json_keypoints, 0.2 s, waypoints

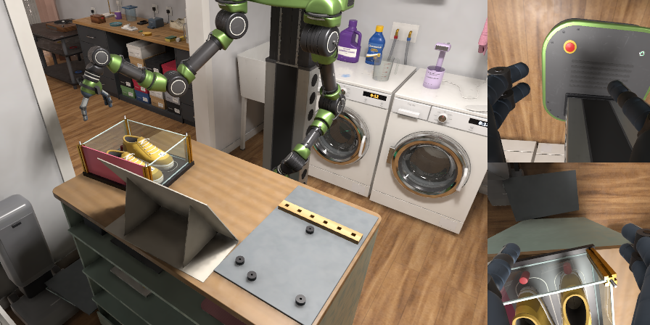R 666 -507 1053, -12 -17 -98, -99 -6 13, 109, tips 0 -63 147, 12 63 148, -12 63 148. L 185 140 586, 0 0 -100, 0 -100 0, 83, tips 0 51 145, 12 -49 147, -12 -50 146. Base. Camera 1471 861 1748, -67 -49 -55, -59 81 0
{"right": {"points": [679.8, -485.6, 1170.1, 729.4, -502.4, 1044.4, 602.1, -510.8, 1061.1], "thumb": [0.0, -62.8, 146.7], "index": [11.5, 62.8, 147.6], "middle": [-11.5, 63.2, 147.8]}, "left": {"points": [185.3, 139.9, 706.5, 184.8, 88.6, 586.3, 184.8, 192.0, 586.7], "thumb": [0.0, 51.0, 145.1], "index": [11.5, -49.4, 146.6], "middle": [-11.5, -49.5, 146.4]}, "base": [0.0, 0.0, 0.000]}

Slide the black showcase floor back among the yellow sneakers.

{"right": {"points": [712.0, -473.8, 1116.1, 774.1, -469.8, 990.1, 630.1, -490.7, 1003.1], "thumb": [0.0, -74.1, 146.1], "index": [11.5, 73.3, 146.9], "middle": [-11.5, 72.8, 146.7]}, "left": {"points": [185.2, 139.8, 706.4, 184.8, 88.5, 586.2, 184.8, 192.1, 586.6], "thumb": [0.0, 51.3, 145.1], "index": [11.5, -49.3, 146.5], "middle": [-11.5, -49.6, 146.2]}, "base": [0.1, 0.0, 0.000]}
